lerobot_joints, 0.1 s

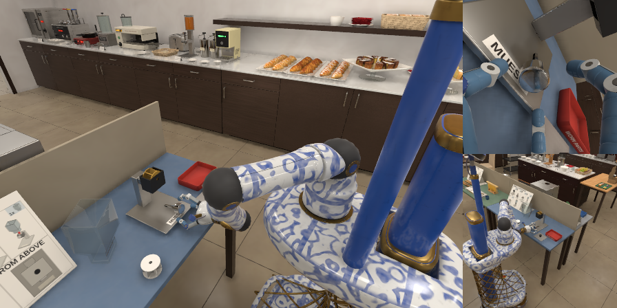R joints -63 83 -26 124 38 -76 95, 527 159 52, 97 11 -24, 22 -83 51, 79, tips 0 -49 146, 37 21 147, -46 23 146. Torso joints 579. Base. Camera -39 641 761, 49 -69 -54, -81 -58 0
{"j1.pos": -62.9, "j2.pos": 82.6, "j3.pos": -25.5, "j4.pos": 124.4, "j5.pos": 38.1, "j6.pos": -76.5, "j7.pos": 95.4, "grip.pos": 56, "thumb_x.pos": 0.0, "thumb_y.pos": -48.5, "thumb_z.pos": 146.0, "index_x.pos": 37.3, "index_y.pos": 20.8, "index_z.pos": 146.5, "middle_x.pos": -45.5, "middle_y.pos": 23.5, "middle_z.pos": 146.0, "t1.pos": 578.5, "forward.pos": 0.0, "left.pos": 0.0, "turn_left.pos": 0.0}

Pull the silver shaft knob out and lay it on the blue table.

{"j1.pos": -64.2, "j2.pos": 74.8, "j3.pos": -27.5, "j4.pos": 131.4, "j5.pos": 32.5, "j6.pos": -72.3, "j7.pos": 93.8, "grip.pos": 73, "thumb_x.pos": 0.0, "thumb_y.pos": -56.5, "thumb_z.pos": 146.0, "index_x.pos": 48.6, "index_y.pos": 27.8, "index_z.pos": 146.5, "middle_x.pos": -55.5, "middle_y.pos": 29.5, "middle_z.pos": 145.0, "t1.pos": 578.7, "forward.pos": 0.0, "left.pos": 0.0, "turn_left.pos": 0.0}
